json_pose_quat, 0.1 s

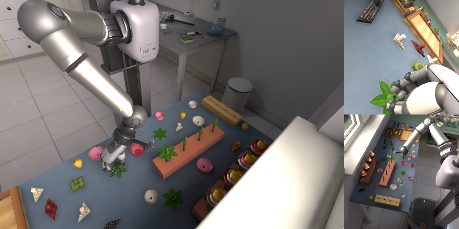R 412 -354 16, 0 0 -100, -7 -100 0, 10, tips 13 26 105, 20 49 106, 5 49 106, -8 34 55. Base. Camera 723 -423 549, -51 50 -70, 66 75 6
{"arm": {"position": [0.412, -0.354, 0.016], "rotation": [0.002, -0.999, 0.034, -0.002], "gripper": 0.010, "thumb": [0.013, 0.026, 0.105], "index": [0.020, 0.049, 0.106], "middle": [0.005, 0.049, 0.106], "ring": [-0.008, 0.034, 0.055]}, "base": [0.000, 0.000, 0.000]}

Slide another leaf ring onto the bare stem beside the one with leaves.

{"arm": {"position": [0.412, -0.354, 0.015], "rotation": [0.003, -0.999, 0.033, -0.001], "gripper": 0.006, "thumb": [0.013, 0.025, 0.104], "index": [0.019, 0.046, 0.105], "middle": [0.005, 0.043, 0.105]}}
